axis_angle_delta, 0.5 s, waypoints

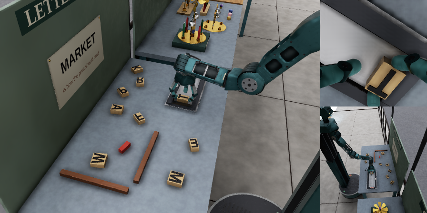R 522 -117 885, 2 -13 -99, -20 97 -13, 49, tips 0 -27 150, 31 18 152, -31 18 152. Base. Camera 160 845 1674, 34 -68 -65, -88 -48 4

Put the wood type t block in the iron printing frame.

position: 0.0 0.2 -0.3; gripper: 6.0; thumb: 0.0 -1.3 0.2; index: 0.4 0.2 0.0; middle: -0.4 0.2 0.0
